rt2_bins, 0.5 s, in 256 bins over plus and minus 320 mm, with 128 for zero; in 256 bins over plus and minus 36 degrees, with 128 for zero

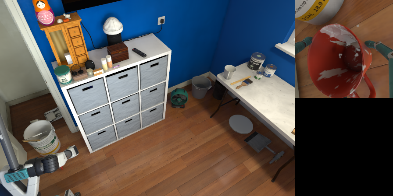R 644 22 73, 41 44 -80, -54 -59 -60, 124, tips 0 -84 200, 55 30 205, -52 29 205. Base. Camera -619 -720 2292, 65 -17 -74, -26 -97 0

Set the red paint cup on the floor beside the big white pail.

0 128 128 128 128 128 128 69 128 125 127 134 131 128 123 131 128 128 128 128
